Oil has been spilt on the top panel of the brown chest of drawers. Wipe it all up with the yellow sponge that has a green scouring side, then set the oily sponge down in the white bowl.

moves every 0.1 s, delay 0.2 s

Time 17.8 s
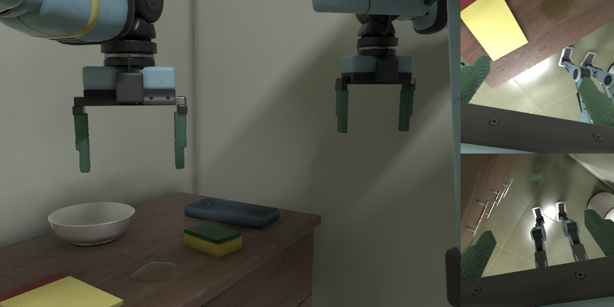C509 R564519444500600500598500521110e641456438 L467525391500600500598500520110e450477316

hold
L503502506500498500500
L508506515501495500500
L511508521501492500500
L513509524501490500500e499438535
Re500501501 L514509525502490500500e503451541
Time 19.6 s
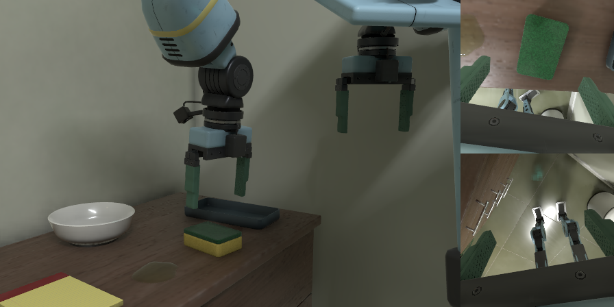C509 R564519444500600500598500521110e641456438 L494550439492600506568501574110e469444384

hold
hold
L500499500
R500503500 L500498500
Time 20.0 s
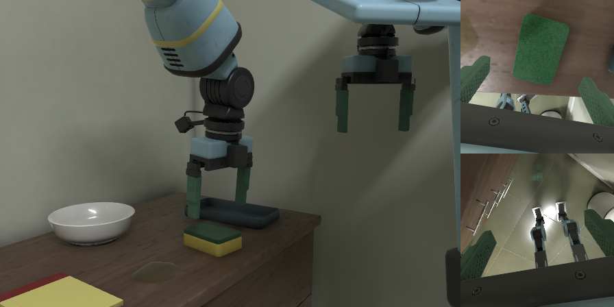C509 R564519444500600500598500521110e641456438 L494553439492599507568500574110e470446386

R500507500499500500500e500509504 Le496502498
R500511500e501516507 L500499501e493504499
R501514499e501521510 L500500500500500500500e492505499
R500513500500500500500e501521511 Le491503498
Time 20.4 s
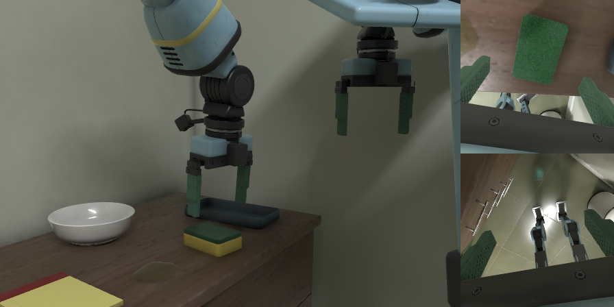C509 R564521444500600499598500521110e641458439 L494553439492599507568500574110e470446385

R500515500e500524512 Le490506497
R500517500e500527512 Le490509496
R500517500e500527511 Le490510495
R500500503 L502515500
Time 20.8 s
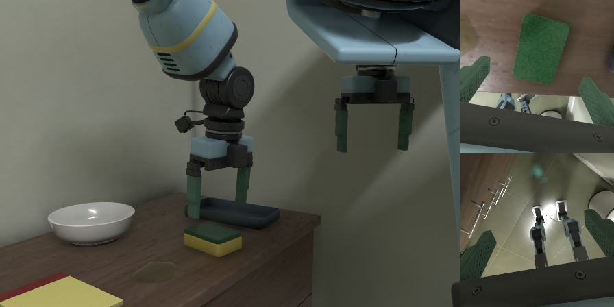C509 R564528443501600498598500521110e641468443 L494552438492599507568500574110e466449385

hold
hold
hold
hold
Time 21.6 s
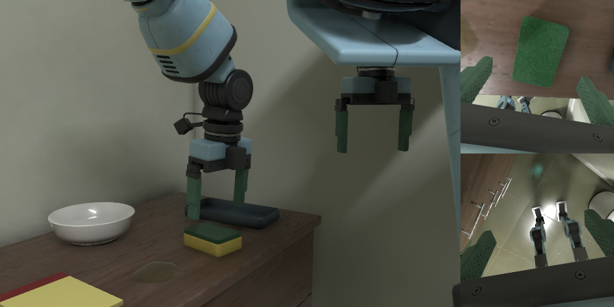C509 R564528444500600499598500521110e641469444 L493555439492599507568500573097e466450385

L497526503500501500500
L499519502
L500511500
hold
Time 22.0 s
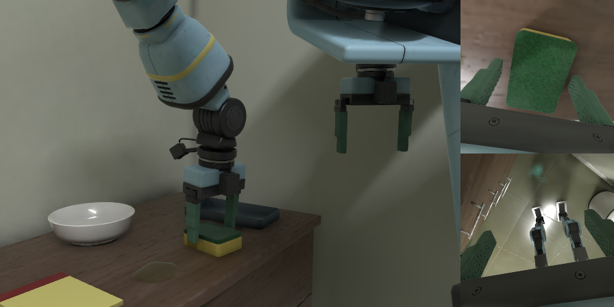C509 R564528444500600499598500521110e641469444 L491567441492599507569500572082e467457390

hold
L500500500500500500465
hold
hold
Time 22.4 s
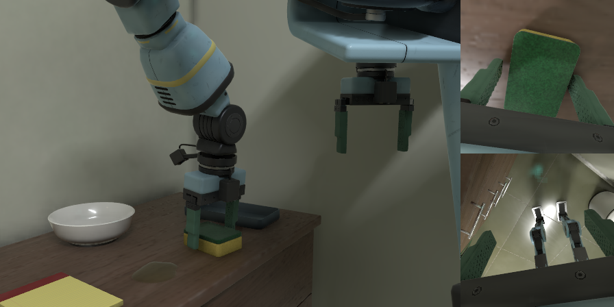C509 R564528444500600499598500521110e641469444 L491568441492599507569500572082e468459391

hold
R500500500 L500500500500500500492
hold
L500499499
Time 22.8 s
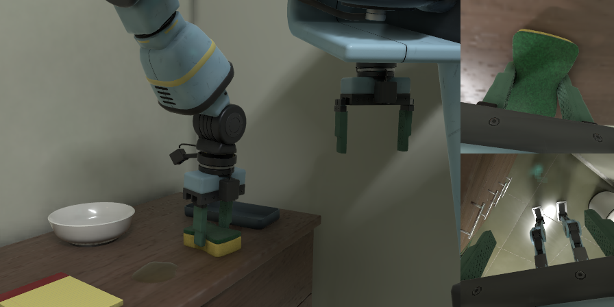C509 R564528444500600499598500521110e641469444 L491568441492599507569500572046e468459391

L498492496
L496485490
L492487481
L493495483
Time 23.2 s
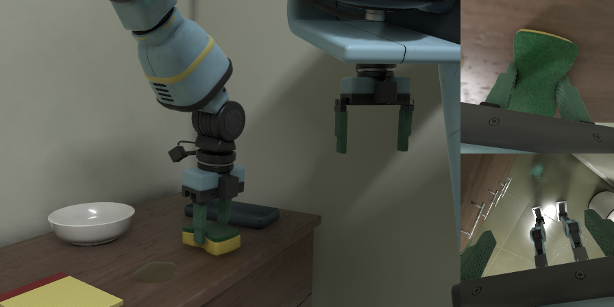C509 R564528444500600499598500521110e641469444 L490566440492599507569500572046e467458390

hold
hold
hold
L497502490
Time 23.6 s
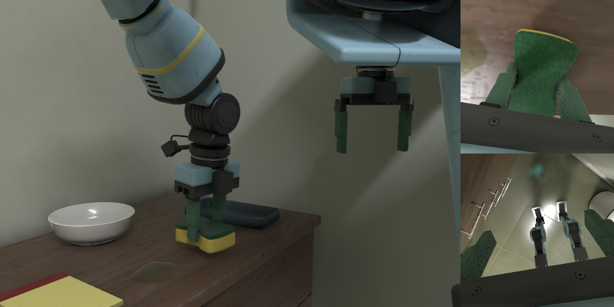C509 R564528444500600499598500521110e641469444 L488563435492599507569500572046e464455384

L493505482
L491510481
L491512484
L489511485
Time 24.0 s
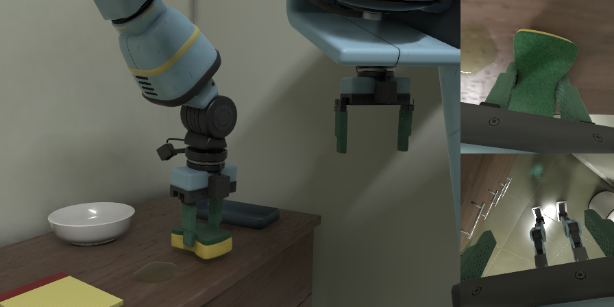C509 R564528444500600499598500521110e641469444 L486565430492599507569500572046e462455382

L487508485
L485504484
L483502482
L482502481
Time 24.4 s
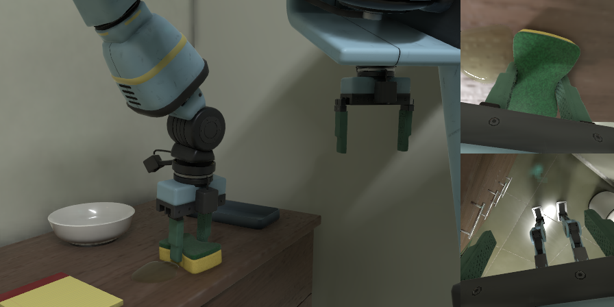C509 R564528444500600499598500521110e641469444 L481569424492599507569500572046e458457377

L482502481
L483501482
L483501482
L482501481
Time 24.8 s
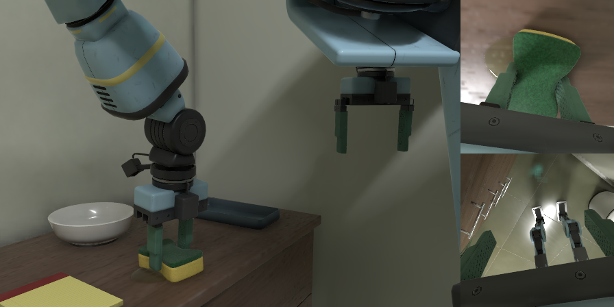C509 R564528444500600499598500521110e641469444 L474569416493599508569500572046e454457368

L482501482
L482502486
L482502491
L486501501
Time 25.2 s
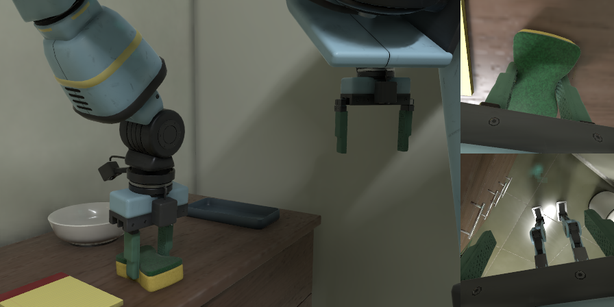C509 R564528444500600499598500521110e641469444 L467569409493599507569500572046e450458357

L492501512
L502501518
L511501520
L516501520
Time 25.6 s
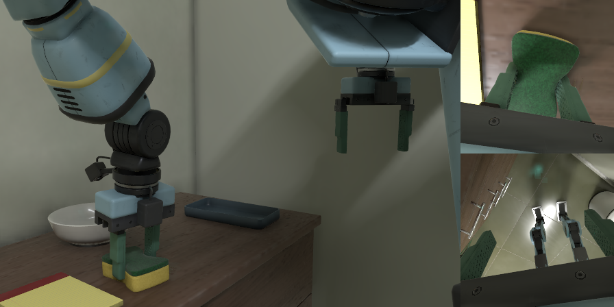C509 R564528444500600499598500521110e641469444 L462569410492599507569500572046e450458355

L518501519
L518501519
L518501519
L519499520
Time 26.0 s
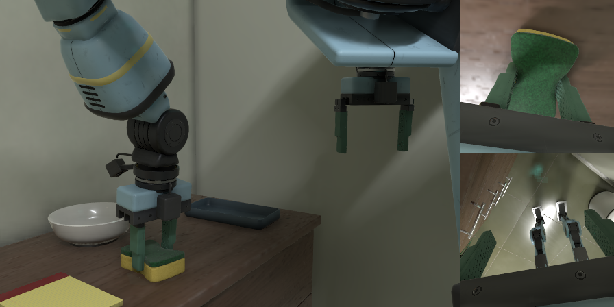C509 R564528444500600499598500521110e641469444 L469569418492599506569501572046e453457366

L519497521
L520491522
L521485522
L518484520
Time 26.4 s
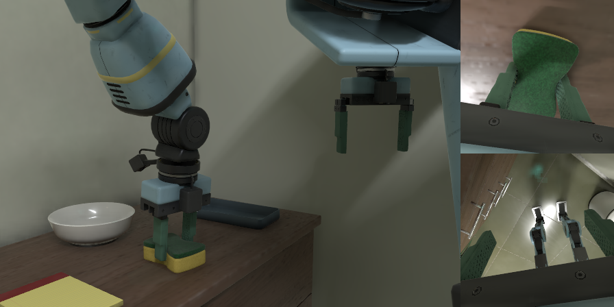C509 R564528444500600499598500521110e641469444 L477568426492599507569501572046e457456375

L513488514
L507493508
hold
L501500500
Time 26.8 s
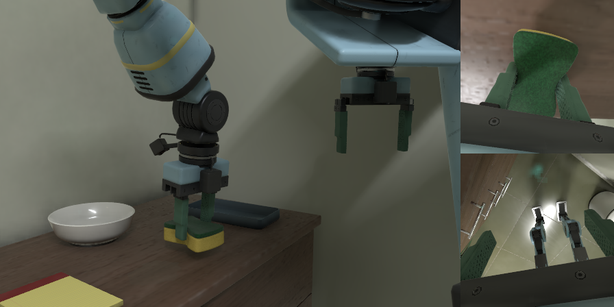C509 R564528444500600499598500521110e641469444 L484562433492599507569500572046e462453381

hold
hold
L493494503501501500500
L485487506501502501500
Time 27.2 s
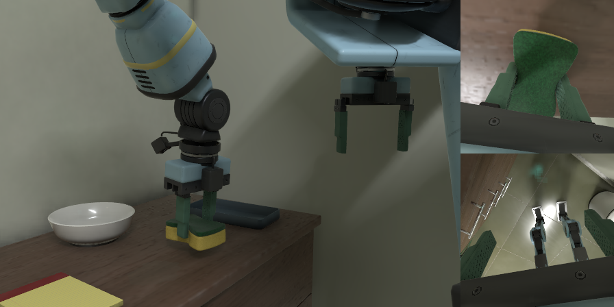C509 R564528444500600499598500521110e641469444 L484562434492599507569500572046e462453381

L476480509501503501500
L470477512502505502500
L462479516502505502500
L458484517502506502500
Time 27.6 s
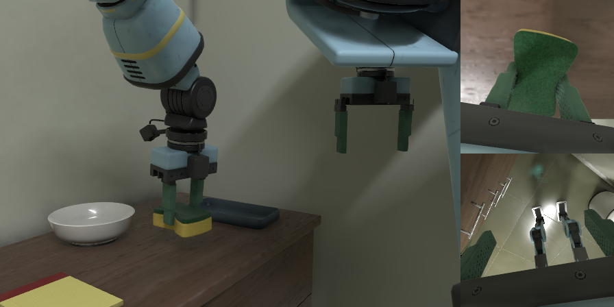C509 R564528444500600499598500521110e641469444 L476555437491599509572500570046e460451378

L455492518503506502500
L455498518503507503500
L454501518503507503500
L455501519503506502500
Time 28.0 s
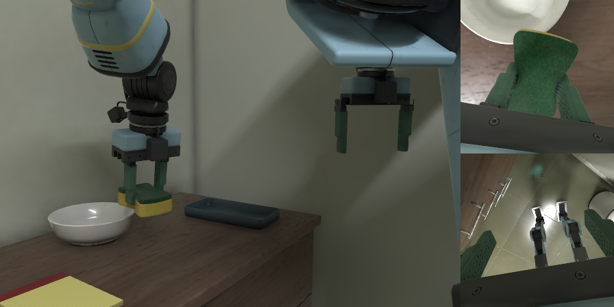C509 R564528444500600499598500521110e641469444 L458550444490599514578500563046e457452373

L457502517503506502500
L462502516503506502500
L471501512502504502500
L481501508501503502500
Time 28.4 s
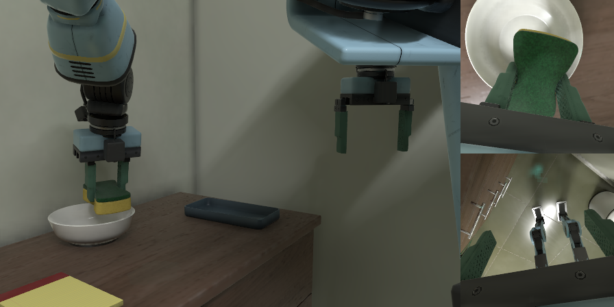C509 R564528444500600499598500521110e641469444 L439550451488598518583500555046e457458374

L491500504
L497500501
hold
hold
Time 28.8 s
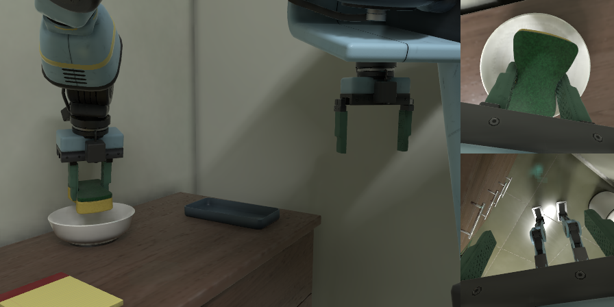C509 R564528444500600499598500521110e641469444 L432551454488597520585500552046e458462377

hold
L501511500
L501521499e504507508
L501526499e505509509
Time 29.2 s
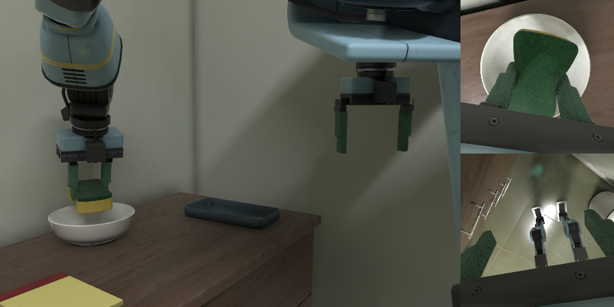C509 R564528444500600499598500521110e641469444 L432551454487597520585500552046e458462377

L501523500501500500500e503511507
L501521499e503511506
L500514501e504507506
L500507501
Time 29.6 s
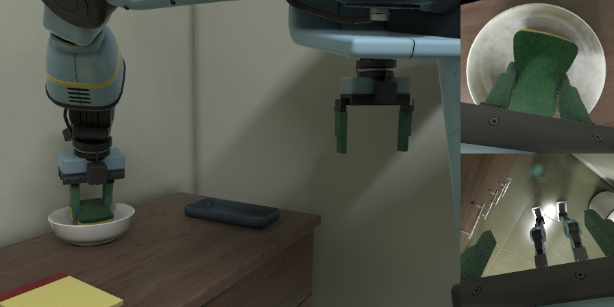C509 R564528444500600499598500521110e641469444 L432562454487597520585500552046e459467380

L500503499
hold
hold
L500500500500500500530
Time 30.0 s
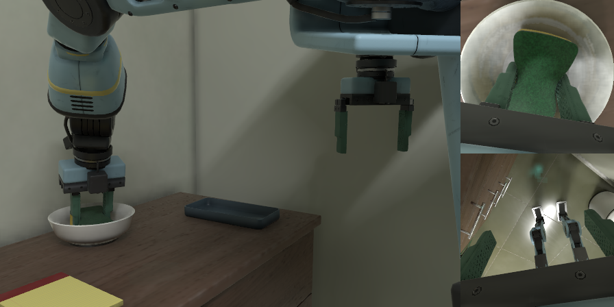C509 R564528444500600499598500521110e641468443 L432564454487597521585500552046e460469382

hold
hold
hold
L500499500
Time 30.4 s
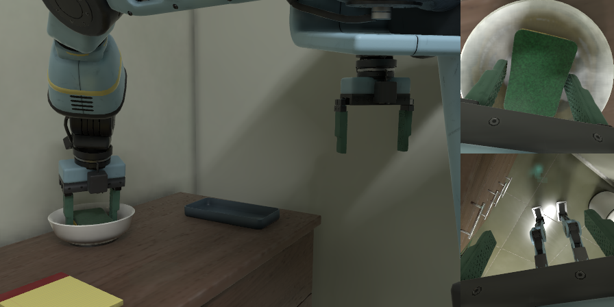C509 R564528444500600499598500521110e641468443 L432564454487597521585500552076e460469382

L500491500
L501481499
L502469497
L505461495
